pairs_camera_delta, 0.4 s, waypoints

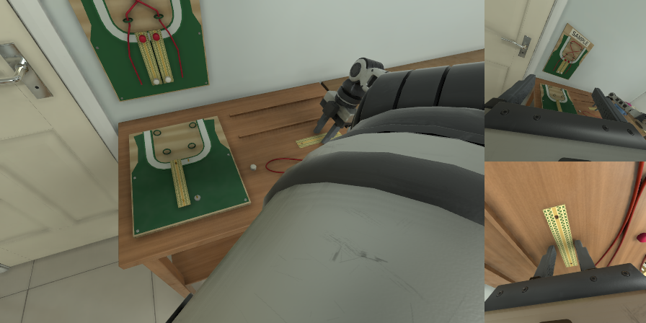R 248 -84 731, -29 66 69, 33 75 -58, 37. L -339 62 199, 9 -74 67, 94 -15 -29, 110. Base. Head -52 52. Camera 1342, 0 -62 -79

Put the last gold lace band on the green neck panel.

R: position x=+0 y=+2 z=+3 rotation rx=+0.0 ry=+0.0 rz=+0.1 grip=-5 | base forward=+0 left=+0 turn_left=+0.0 | head pan=+0.1 tilt=-0.1
